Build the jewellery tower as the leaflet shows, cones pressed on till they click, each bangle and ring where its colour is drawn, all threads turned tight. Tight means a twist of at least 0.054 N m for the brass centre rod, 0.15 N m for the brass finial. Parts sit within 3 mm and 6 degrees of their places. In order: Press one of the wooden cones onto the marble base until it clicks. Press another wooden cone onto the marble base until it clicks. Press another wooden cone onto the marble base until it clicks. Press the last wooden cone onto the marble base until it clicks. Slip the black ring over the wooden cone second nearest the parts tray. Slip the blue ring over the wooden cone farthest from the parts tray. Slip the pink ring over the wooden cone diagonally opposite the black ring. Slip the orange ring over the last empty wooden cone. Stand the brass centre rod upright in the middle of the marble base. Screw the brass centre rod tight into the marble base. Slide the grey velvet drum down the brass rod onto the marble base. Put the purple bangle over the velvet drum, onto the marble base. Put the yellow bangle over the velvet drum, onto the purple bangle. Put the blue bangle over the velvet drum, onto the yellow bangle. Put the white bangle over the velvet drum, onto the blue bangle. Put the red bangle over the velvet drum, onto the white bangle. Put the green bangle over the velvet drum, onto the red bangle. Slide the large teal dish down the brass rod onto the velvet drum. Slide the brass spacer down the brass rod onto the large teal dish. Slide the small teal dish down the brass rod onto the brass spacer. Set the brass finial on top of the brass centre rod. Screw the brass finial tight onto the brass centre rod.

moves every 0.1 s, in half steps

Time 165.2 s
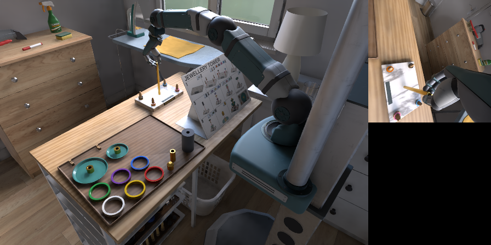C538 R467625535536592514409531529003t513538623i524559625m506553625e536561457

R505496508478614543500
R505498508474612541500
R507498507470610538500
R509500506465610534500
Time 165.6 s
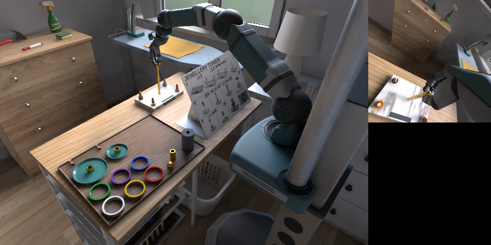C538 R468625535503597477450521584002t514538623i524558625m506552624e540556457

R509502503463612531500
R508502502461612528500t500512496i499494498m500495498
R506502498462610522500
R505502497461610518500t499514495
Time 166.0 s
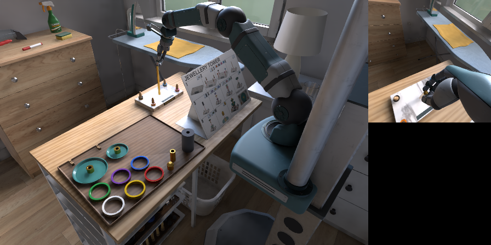C538 R468625535461586466517543589002t514537624i524557625m506550623e542555458

R502502496461610513500
R500502496462610508500
R497502495466610506500
R496502493471612502500
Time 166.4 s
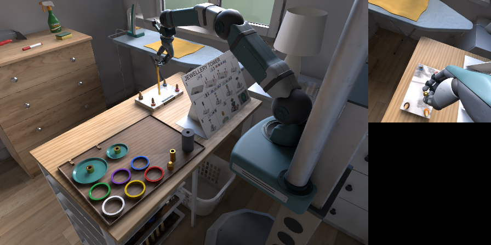C538 R468625535436575487566563540001t510538623i525557625m506550624e540557458

R494502494474612500500
R492500495479604497500
R492502495484590498500t508513496i497494498m500495498
R493502497492572498500
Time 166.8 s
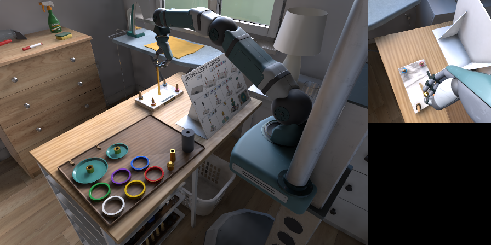C538 R468625534440577523573564477001t508538623i525557625m506551624e536563459

R494502499494556499500
R496502500497536499500
hold
R499502503500504500500
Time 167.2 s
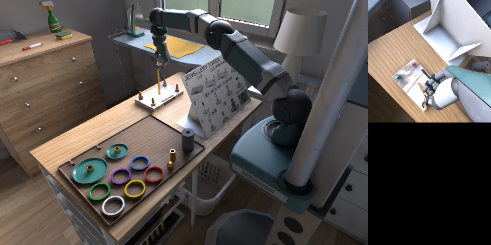C538 R468625534449578536564563456001t508539623i525557625m506551625e534566459

hold
hold
Rt508511497i498495499m500496498
Rt508502499i499501499m500504499
Rt507492501i499507500m500512500
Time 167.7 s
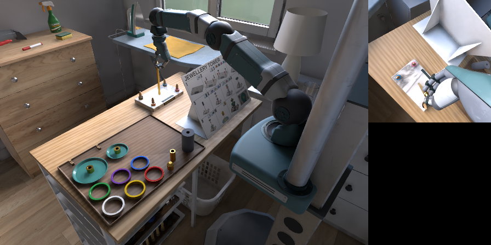C538 R467625534449578537564563456003t508538623i525558624m506553624e534567460

Rt507489502i499509501m500515501
Rt506489502i499509501m500515502
Rm500511502
Rt500498500i499501500m500504500
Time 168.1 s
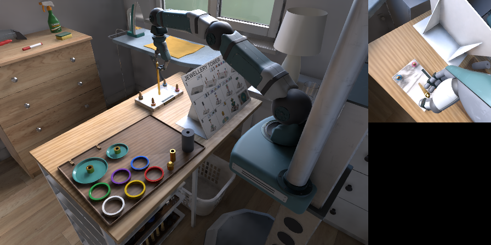C538 R468625535449578537564563456027t516526625i524568625m506569626e534567460

Rm500499500
R500500500500492500500i500499500
R501500502503478501500m500498500
R502500503504458502500
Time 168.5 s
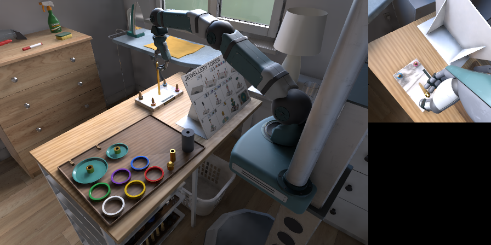C538 R468625535445577532568563463025t515527625i524567625m506567625e534566460

R503500505506438501500
R503500505510420501500
R504502507516404502500
R504498507523396502500
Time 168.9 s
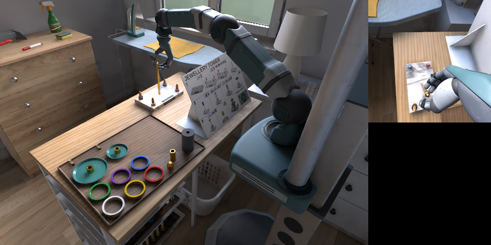C538 R468626535434575501575565514025t515527625i524567625m506567625e538561459

R502498506527392502500
R499498506532390498500
R497498507534390494500
R497496507537390491500
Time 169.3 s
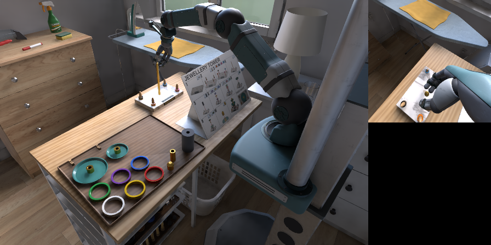C538 R468625535449580470539553575025t515527625i524567625m506567625e541556458

R493496504539392487500
R491496501540390481500
R489496498540390477500
R488498496539390472500
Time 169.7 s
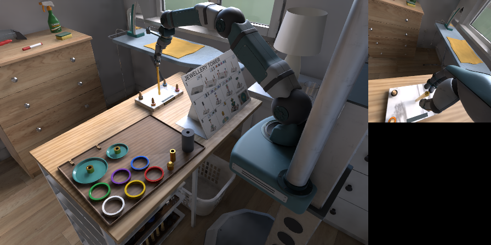C538 R468625535487594469474527593025t515527625i524567625m506567625e541555457

R488498493537392469500
R489498490534390464500
R489500490530390462500
R491502489526390459500
